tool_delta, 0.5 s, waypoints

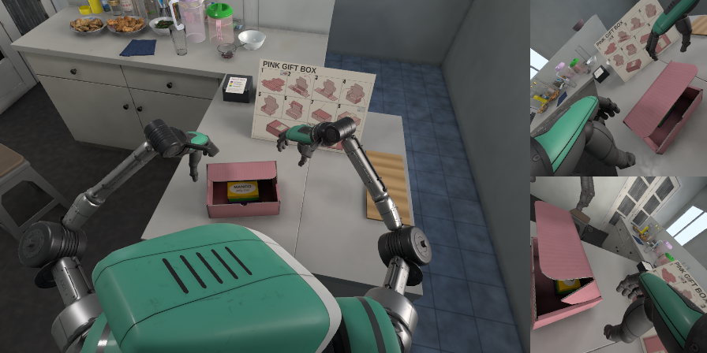R 97 705 683, -10 99 10, -72 -15 68, 65, tips 15 7 124, 21 87 125, 4 87 125, -12 87 121, -27 90 109. L -161 649 588, 1 100 2, -26 2 -97, 80, tips 15 1 124, 21 -94 125, 4 -94 125, -13 -95 121, -28 -96 107. Base. Camera 1672, 2 76 64, 100 -2 0

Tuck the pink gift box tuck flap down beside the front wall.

R499500500500500500499t500500500i500500500m500500500r500500500l500500500 L608454492474502460499t500500500i500500500m500500500r500500500l500500500 B500500500
